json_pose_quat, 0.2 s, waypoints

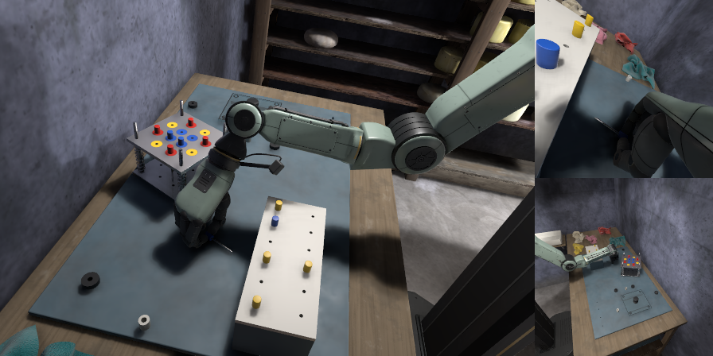R 688 200 891, 0 0 -100, 45 89 0, 1, tips 22 40 129, 24 68 131, 8 53 89, -13 48 80. Base. Camera 547 664 1493, 5 -75 -66, -98 -17 12
{"arm": {"position": [0.688, 0.200, 0.891], "rotation": [0.001, -0.234, -0.972, 0.002], "gripper": 0.001, "thumb": [0.022, 0.040, 0.129], "index": [0.024, 0.068, 0.131], "middle": [0.008, 0.053, 0.089], "ring": [-0.013, 0.048, 0.080]}, "base": [0.000, 0.000, 0.000]}

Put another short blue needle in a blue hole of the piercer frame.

{"arm": {"position": [0.687, 0.200, 0.891], "gripper": 0.000, "thumb": [0.023, 0.042, 0.128], "index": [0.025, 0.067, 0.130], "ring": [-0.013, 0.048, 0.078]}}
